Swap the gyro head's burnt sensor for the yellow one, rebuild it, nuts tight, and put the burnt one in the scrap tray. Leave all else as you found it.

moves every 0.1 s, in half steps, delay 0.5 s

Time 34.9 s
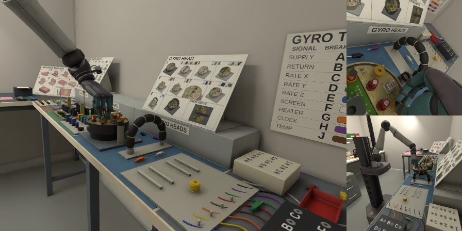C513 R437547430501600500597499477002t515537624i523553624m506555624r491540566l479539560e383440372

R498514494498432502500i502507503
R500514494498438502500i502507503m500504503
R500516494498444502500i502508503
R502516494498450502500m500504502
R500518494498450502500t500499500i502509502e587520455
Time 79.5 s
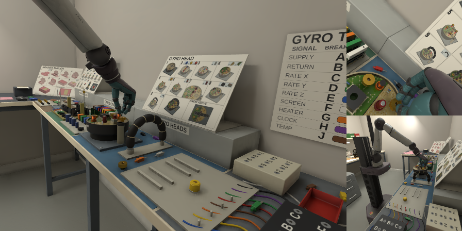C513 R451543444499600500567501574004t515537624i524556625m506557626r490540566l478539560e409440354

R500496502498640498500
R498498502498640500500
R498504500498640500500
R498512500498640500500
R500524498498640500500
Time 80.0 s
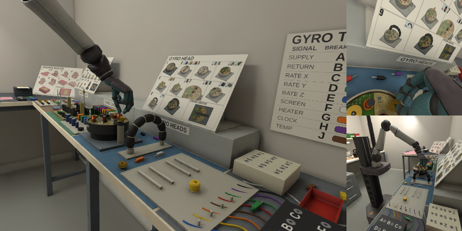C513 R452542444499600501600501500004t515537624i524556625m506557626r490540566l478539560e395441370

R500530498498624502500
R500528498498546502500e531546527
R498520498500456502500e492482488
R496514498500390500500e463434457
R496514498500366500500
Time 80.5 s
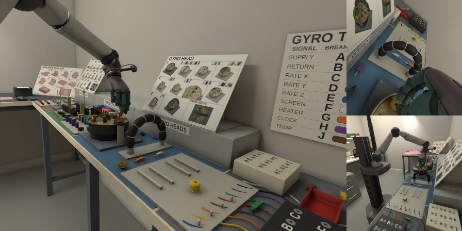C513 R452543445500600501550501413004t515537624i524556625m506557626r490540566l478539560e397456392

R496512498498360500500
R496512498498358502500i501503501m501502501
R494512498498358502500m501503501
R496512496500360500500i501505502m501504502
R496512496500360500500e519452403
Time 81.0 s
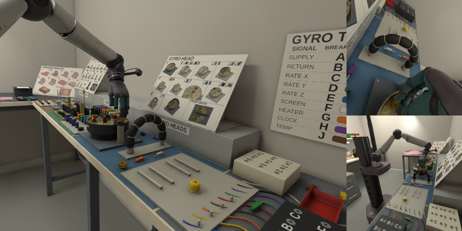C513 R452547444501600501551500414002t515537624i523554625m506555625r490540566l478539560e400461396

R496512494500362500500i501506502e537466407
R496512494498378500500t500501500i502507502m500505502e552480420
R498514494498398500500i502507503m500505503
R498514494498412500500i502507503
R500516494498418502500i502508503m500505503
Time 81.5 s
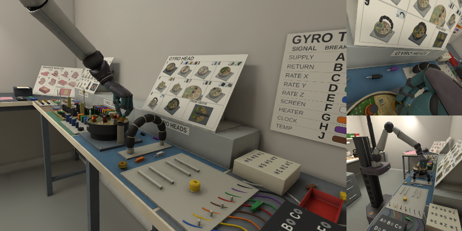C513 R452547444500600501600500500002t515537624i523553624m506554624r490540566l478539560e394445378

R500516494500418502500e618536421
R500518494500418502500e634556414
R500518496498414502500i502509502e649584410
R500518496498400502500i502510503e671628405
R502516496498384502500i503510503m501506502
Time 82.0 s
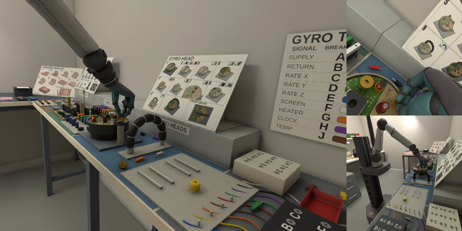C513 R452546444501600500567500574002t515537624i523554625m506556625r490540566l478539560e405440360

R504514496500372502500i503511503
R504514496500364502500i503511503
R504514498500360502500
R500514498498358502500i502510503m500504502
R500516500498358500500m500503502e520602627
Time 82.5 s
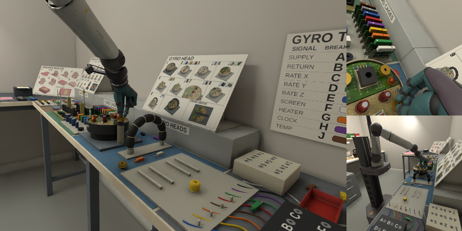C513 R452546444501600500508500600002t515537624i523554625m506555625r490540566l478539560e432452341

R498516500498358500500i502508502m500502502
R498516500498358500500m500501501
R498512500498364500500m500501501
R498488498498402498500i502507502m500501501
R498462498498448498500m500501501e466480561
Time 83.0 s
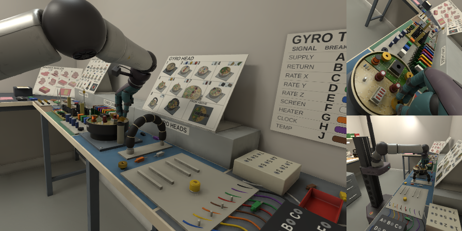C513 R453546444500600501420500560006t515537624i524557626m507559626r490540566l478539560e456486342

R498456496498482498500m499500500e479474525
Ri499495499m500498499e486478512
Ri498493498
Ri498493498m500498499
hold
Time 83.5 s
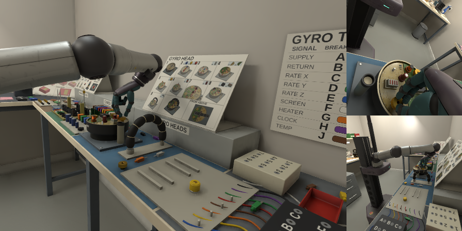C513 R453545445499600501404500473008t515538624i525562627m507559627r490540566l478539560e451497371

R500498498500504500500
R500504496500542500500
R502510494500586500500
R502508490500622500500
R500502492502636500500e530454353
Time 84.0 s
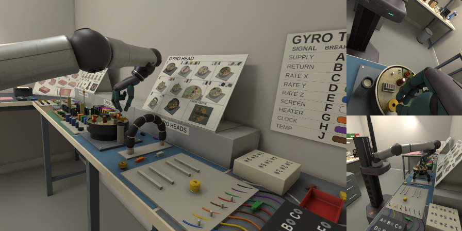C513 R453540444500600500405500469004t515538624i524557626m506557626r490540566l478539560e448493374

R496498494502640500500e512440354
R496498496502640502500
R496498496504640502500
R496500496504640500500
R494500496502640500500
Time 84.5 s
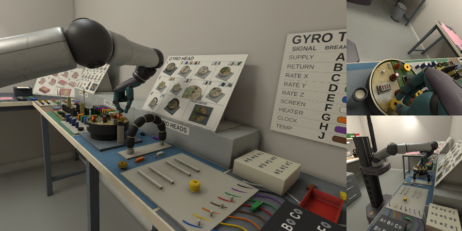C513 R453542444501600499402501518004t515538624i523556626m506556626r490540566l478539560e453490362

R494500498502638500500
R496498498502622498500
R498496498504600498500
R500494498504584498500
R500494498502578498500e372448578
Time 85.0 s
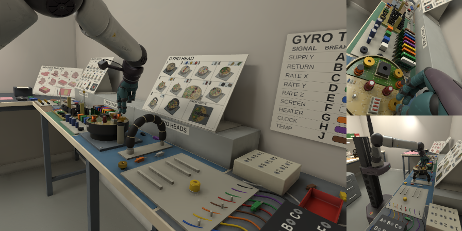C513 R452542443500600499467501594004t515538624i523556626m506556626r490540566l478539560e448471336

R500492500502576498500
R498492500500576498500
R498494500500576498500
R500494500500588496500
R500494502500608496500
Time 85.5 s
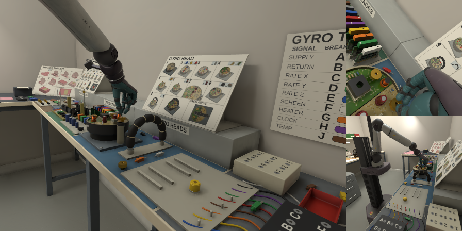C513 R452543443499600499546501589004t515538624i523556626m506556626r490540566l478539560e417443348

R500496502500626496500e461530587
R500496502500636498500
R502498500498640498500
R500498500498640500500
R498502500498640500500
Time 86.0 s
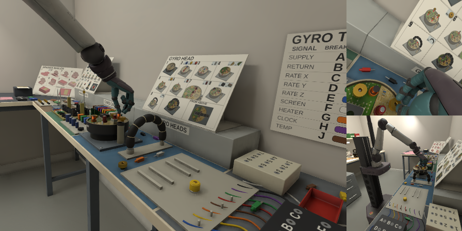C513 R451542443498600500588501547004t515538624i523556626m506556626r490540566l478539560e396438363

R498508500498638500500
R498518500498638500500
R500528500498638502500
R500530498498590502500
R500526496498500502500e510514508
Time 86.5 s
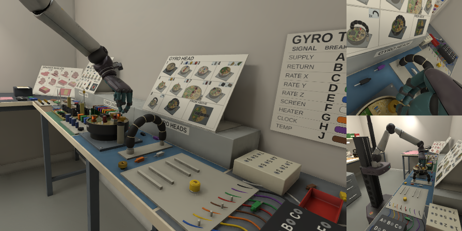C513 R452542444500600501586501450004t515538624i523556626m506556626r490540566l478539560e391447382

R496516496500420502500e471452471
R494512496500374502500e454422445
R494512498498362502500i501502501e456416431
R494512498498358500500i501503501m501502501
R494512496498358500500
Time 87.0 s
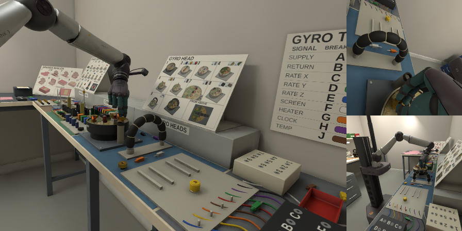C513 R453546445501600500515500401003t515538624i523555625m506556625r490540566l478539560e400467400

R494512496498358500500i501505501m501503501
R496512494498360502500e513446406
R496512494498360502500i502505502m500504502e535458405
R496512492498370500500i502506502e550472415
R496512492500386500500m500504502
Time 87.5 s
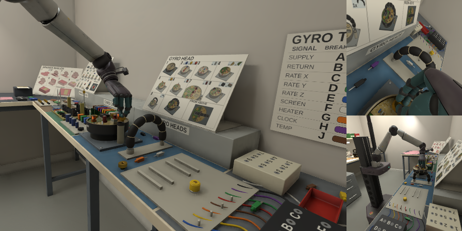C513 R452546444501600501587500450002t515537625i523553625m506555625r490540566l478539560e392452389

R498514494500404500500m500504502
R500514494498412502500i501506502m500504502e592510433
R500516494498416500500e610524429
R500516494498416502500e626540420
R500516494500416502500e642562414
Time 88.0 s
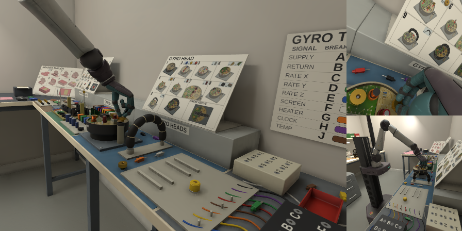C513 R452546444500600500588500548003t515537624i524555625m506555625r490540566l478539560e395440368

R500516494498404502500e665600403
R500516496498388502500i502506503
R502514494498374502500i502507503
R504514494500364502500m500504502
R504514496500360502500i502508502
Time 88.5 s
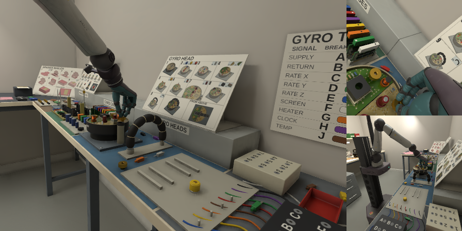C513 R452546444501600500541500591003t515537624i523555625m506556625r490540566l478539560e414442353

R504514496500358502500i502508502
R502514498498358502500
R502514498498358500500
R500514498498358500500
R500514498498360500500m501501501e466556649
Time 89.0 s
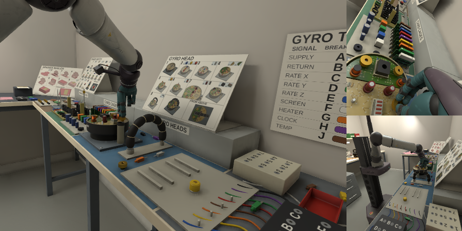C513 R452546444501600500457500590004t515537624i524555626m506557626r490540566l478539560e447469336

R498496498498388500500
R498468498498434500500m501500500
R500456496498472498500i501505501
Ri499498499m499498499
Ri499495498
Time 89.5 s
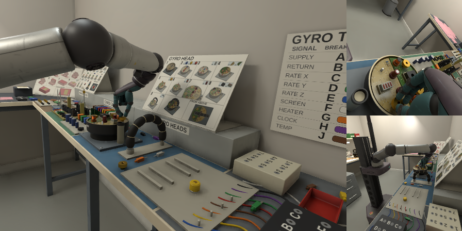C513 R453546444500600501400500507005t515537624i524557626m506558626r490540566l478539560e454491359

Ri499495498
hold
hold
R498502496500530500500i500499500
R500508496500576500500
